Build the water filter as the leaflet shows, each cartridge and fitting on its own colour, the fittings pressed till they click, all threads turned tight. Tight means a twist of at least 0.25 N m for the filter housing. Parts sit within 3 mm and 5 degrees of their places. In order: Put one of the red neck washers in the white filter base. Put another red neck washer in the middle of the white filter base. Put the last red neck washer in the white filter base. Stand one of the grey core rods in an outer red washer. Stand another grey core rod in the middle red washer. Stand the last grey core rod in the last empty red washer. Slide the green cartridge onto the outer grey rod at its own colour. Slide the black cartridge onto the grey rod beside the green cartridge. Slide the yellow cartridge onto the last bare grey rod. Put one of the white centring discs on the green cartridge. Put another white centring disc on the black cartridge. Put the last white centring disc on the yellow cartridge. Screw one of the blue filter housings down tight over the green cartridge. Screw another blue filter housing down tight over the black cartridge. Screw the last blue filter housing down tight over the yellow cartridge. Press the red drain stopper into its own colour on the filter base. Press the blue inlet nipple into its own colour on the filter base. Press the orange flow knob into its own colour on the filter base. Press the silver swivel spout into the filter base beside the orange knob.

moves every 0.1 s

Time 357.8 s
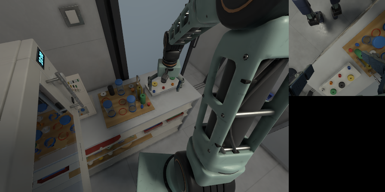C552 R527624358500600500400500505138e531502288

hold
B501499504
B505497515
B509494530
B513491544
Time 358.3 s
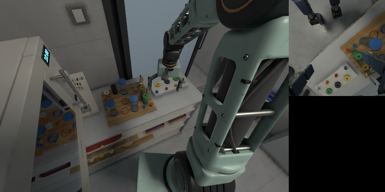C552 R527624357500600501400500505138e531502287

B517489555
B520488564
B522487568
B522487570
B521487569
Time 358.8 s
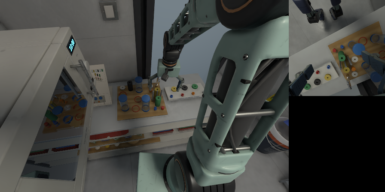C552 R527624357500600500400500505138e531502287

B520488563
B518489556
B514492546
B510494533
B505497518
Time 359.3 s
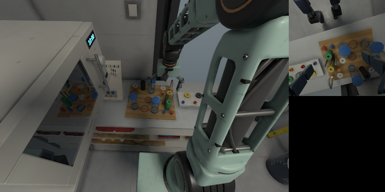C552 R527624358501600500400501505138e531502287

hold
hold
R494504508500504500460 B500500500
R488509519500509500460
R481515528500514500460
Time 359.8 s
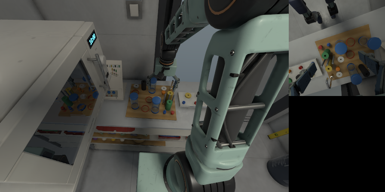C552 R524626362500600500401500512125e530504292

R477518534500518500460
R475524537500519500460
R475531537500518500472
R479540531501516500500
R485546522501512500500
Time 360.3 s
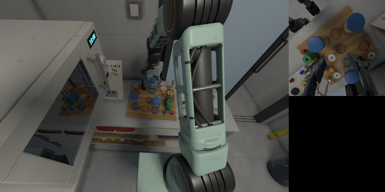C553 R512641380501600499410501544070e521518313

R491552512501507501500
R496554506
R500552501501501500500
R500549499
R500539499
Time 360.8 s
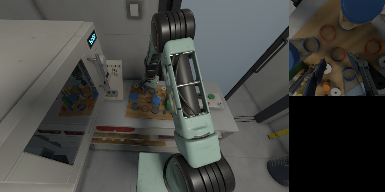C552 R509669384501600499414501551070e516534328

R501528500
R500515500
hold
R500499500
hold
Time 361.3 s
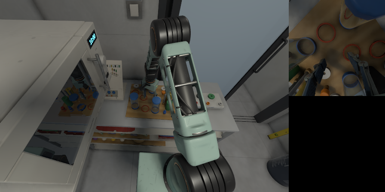C552 R509677384500600500414500550070e516539332

R500500500
R495498503
R489496506
R486499508
R486503508
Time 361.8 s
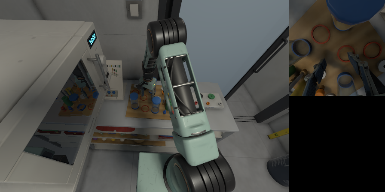C552 R505676387500600500414501550070e514540332

R491503505
R497501501
hold
hold
R498497501500491500500
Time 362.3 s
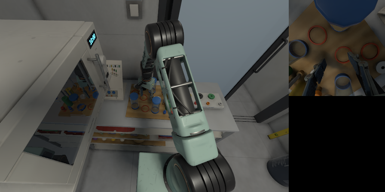C552 R503677388500600500413501549070e513541332

R496494502500480500500
R494491503500470501500
R492490503500463501500
R492492504500461500500
R493497503500462500500
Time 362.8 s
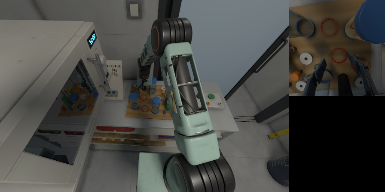C552 R500672389500600500400500494070e517540332

R495508502500472500500
R497516502500483501500
R498513501500492501500
hold
R500500499
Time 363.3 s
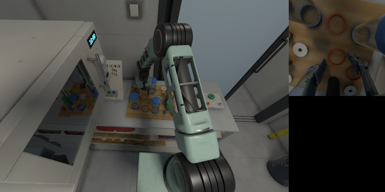C552 R498677390500600500407500464070e519543335

hold
R500501500
R500508500
R500516500
R500512500
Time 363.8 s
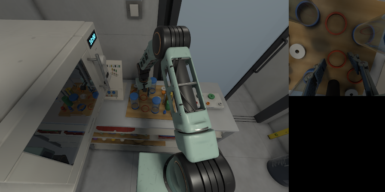C552 R498681390500600500407500464070e519546336

hold
hold
R500503500500500500490
R500503500500500500490
R500503500499500500490
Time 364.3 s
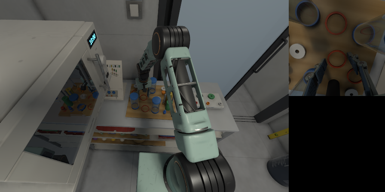C552 R498680391500600501407500464062e518546337

R500504500499500500490
R499504499500500500492
R499504499
R499502499
R499493499
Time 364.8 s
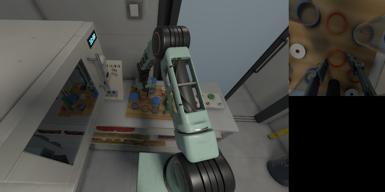C552 R498680390500600500407500464058e518546336

R499479499
R500463500
R500453501
R500447501
R501444500
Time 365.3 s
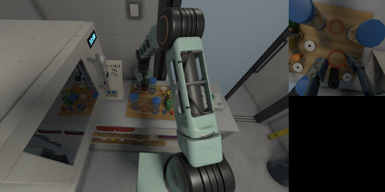C552 R498660390500600501406500465058e521533328

R505444500
R513446501
R529457500499499500500
R543472500
R553489500499499501500
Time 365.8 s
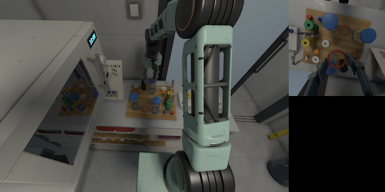C552 R513634390500600500407500463058e529520318

R557501500500498500500
R557507499
R557508499500499499500
R557508499500499500500
R557509499500499500500
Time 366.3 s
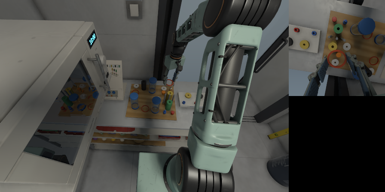C552 R544638389499600500408499461058e543520317

R556508499500499499500
R557508499500499499500
R557508499500499500500
R557508499501498500500
R556508499
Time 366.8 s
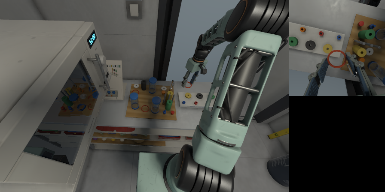C552 R576642388499600500409500458058e557524318

R556508499500499499500
R556508499500499499500
R556508499500499499500
R556509499
R556511499501498500500
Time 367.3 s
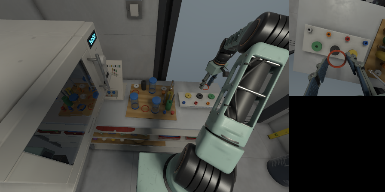C552 R607647388500600500410500457058e573534319

R553517499
R549525499500499499500
R537536500
R524541500
R512537499501500499500
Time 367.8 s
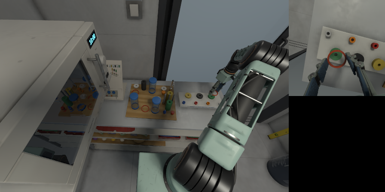C552 R627662387500600499411499455058e586552323

R504528499
R501515500
R500505501
hold
hold
hold
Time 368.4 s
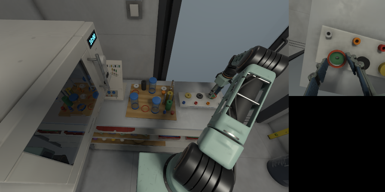C552 R629670387500600500411500455058e588557324

hold
R499500501
hold
R499501501
hold
R500504500
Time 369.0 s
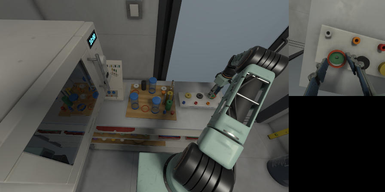C552 R628670388500600500411500455058e587557324

R500507500
R500508500
R500508500
R500509500
R500509500
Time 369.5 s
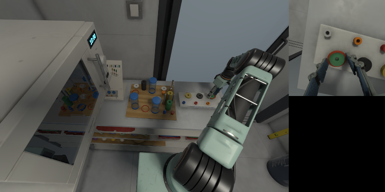C552 R629673388500600500411500455058e588559325

R500509500
hold
hold
R500502500
R500496500
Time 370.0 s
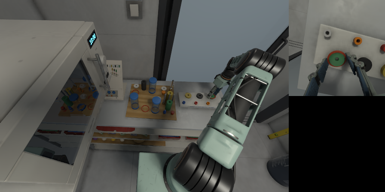C552 R628673388500600500411500455058e588559325

R500491500
R500488499
R502492496
R503498494
R502504496
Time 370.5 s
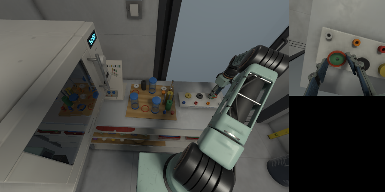C552 R629670386500600500411500455058e588556323

R501507499
R500507500
R500506500
hold
hold
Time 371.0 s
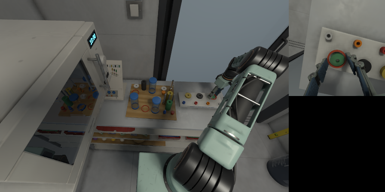C552 R630672386501600501411501455058e588557324

R499500501
R499497502
R499496503
R498497504
hold
